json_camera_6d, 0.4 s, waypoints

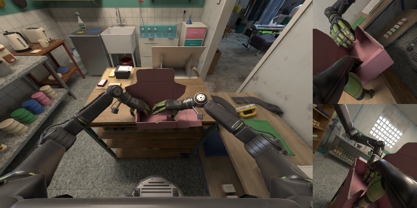R 36 71 602, -54 62 57, -84 -40 -37, 96, tips 14 -12 123, 21 104 125, 4 107 125, -13 107 122, -28 104 102. L -106 70 670, 0 62 79, -100 -2 1, 67, tips 15 -6 124, 21 -88 125, 4 -88 125, -13 -89 121, -27 -91 109. Base. Head 0 48. Camera 563, 0 -67 -74
{"right": {"position": [0.036, 0.071, 0.602], "rotation": [0.004, 0.677, -0.736, -0.839, -0.398, -0.371], "gripper": 0.096, "thumb": [0.014, -0.012, 0.123], "index": [0.021, 0.104, 0.125], "middle": [0.004, 0.107, 0.125], "ring": [-0.013, 0.107, 0.122], "little": [-0.028, 0.104, 0.102]}, "left": {"position": [-0.106, 0.070, 0.670], "rotation": [-0.020, 0.786, -0.617, -1.000, -0.017, 0.011], "gripper": 0.067, "thumb": [0.015, -0.006, 0.124], "index": [0.021, -0.088, 0.125], "middle": [0.004, -0.088, 0.125], "ring": [-0.013, -0.089, 0.121], "little": [-0.027, -0.091, 0.109]}, "base": [0.000, 0.000, 0.000], "head": [0.000, 0.839]}

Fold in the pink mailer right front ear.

{"right": {"position": [0.027, 0.058, 0.575], "rotation": [0.019, 0.676, -0.737, -0.814, -0.418, -0.403], "gripper": 0.096, "thumb": [0.016, -0.008, 0.123], "index": [0.021, 0.106, 0.125], "middle": [0.004, 0.107, 0.125], "ring": [-0.013, 0.107, 0.122], "little": [-0.029, 0.105, 0.102]}, "left": {"position": [-0.106, 0.079, 0.679], "rotation": [-0.018, 0.787, -0.617, -0.999, -0.037, -0.019], "gripper": 0.072, "thumb": [0.015, -0.006, 0.124], "index": [0.021, -0.099, 0.125], "middle": [0.004, -0.088, 0.125], "ring": [-0.013, -0.089, 0.121], "little": [-0.027, -0.091, 0.109]}, "base": [0.000, 0.000, 0.000], "head": [0.000, 0.838]}
